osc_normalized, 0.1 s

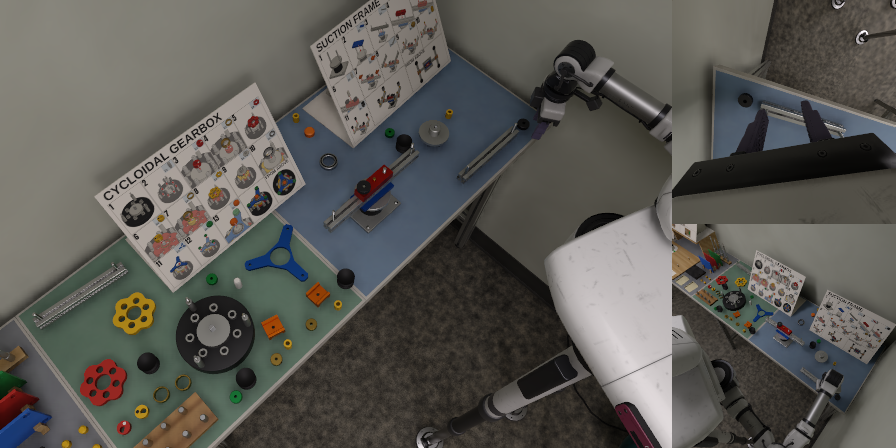R 649 -223 126, 0 1 -100, -80 60 0, 47. Base. Camera 79 569 1227, 41 -19 -89, -39 -92 1

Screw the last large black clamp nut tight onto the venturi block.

[0.108, -0.058, -0.054, -0.006, 0.004, 0.114, 0.15, 0.000, 0.000, 0.000]
